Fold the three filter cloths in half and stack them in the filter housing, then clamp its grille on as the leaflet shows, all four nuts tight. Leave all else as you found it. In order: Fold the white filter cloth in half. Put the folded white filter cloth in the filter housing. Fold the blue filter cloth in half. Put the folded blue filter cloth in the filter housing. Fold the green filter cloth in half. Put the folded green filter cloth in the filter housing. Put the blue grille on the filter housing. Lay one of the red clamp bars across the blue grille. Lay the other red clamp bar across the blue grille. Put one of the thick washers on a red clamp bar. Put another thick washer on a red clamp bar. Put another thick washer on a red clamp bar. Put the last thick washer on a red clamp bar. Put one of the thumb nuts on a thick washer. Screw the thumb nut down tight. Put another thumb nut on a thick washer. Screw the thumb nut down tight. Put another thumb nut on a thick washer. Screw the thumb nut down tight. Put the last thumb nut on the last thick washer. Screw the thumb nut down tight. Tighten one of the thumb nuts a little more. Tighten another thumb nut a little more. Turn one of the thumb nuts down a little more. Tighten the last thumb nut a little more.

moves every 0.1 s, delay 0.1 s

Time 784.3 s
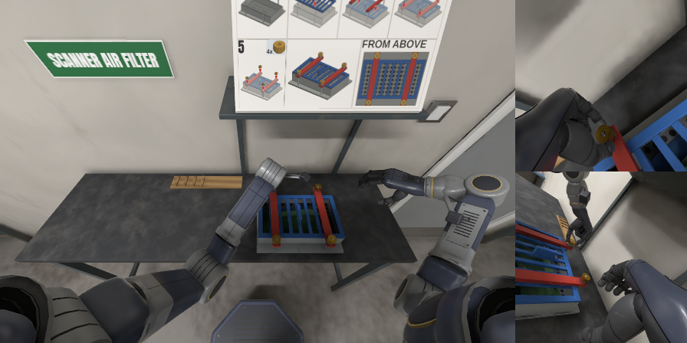C549 R592631338469593521424462552064t515507624i521586626m504587625r488587622l472589609e589627263 L513651360500600500492500400012t515473625i516436626m507456568r490459562l478460556e466629276 E500549

Lt495487498i505512497
Lt495486498i505513497
Lt496485498i504513497
Lt498485498i502514497
Lt501485498
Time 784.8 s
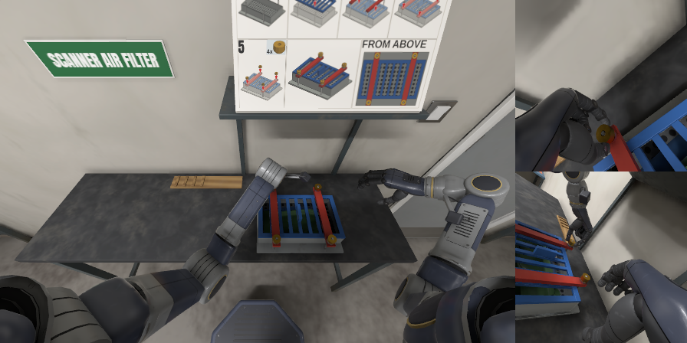C549 R592631338469593521424462552064t515507624i521586626m504587625r488587622l472589609e589627263 L513651360500600500492500400008t506470625i525438626m507456569r490459562l478460556e466629276 E500549

Lt497497499i503502499
Lt495500499i504499499
Lt496501500i504498500
Lt501504500i499495500
Lt509507500i492493500
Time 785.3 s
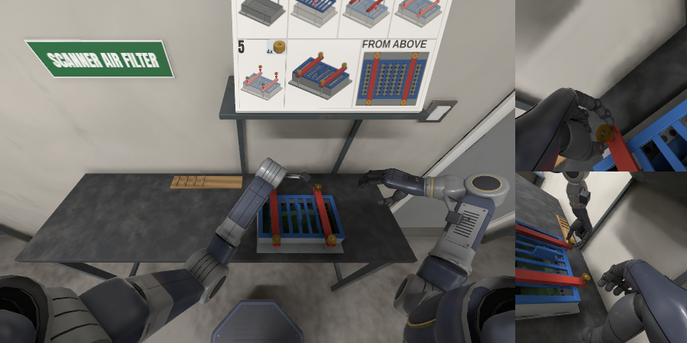C549 R592631338469593521424462552064t515507624i521586626m504587625r488587622l472589609e589627263 L513651360500600500492500400005t498468624i531440625m507456569r490459562l478460556e466629276 E500549

Lt515508500i485493500
Lt515506500i486495500
Lt510500500i492501500
Lt504492499i498508499
Lt501487498i501513498
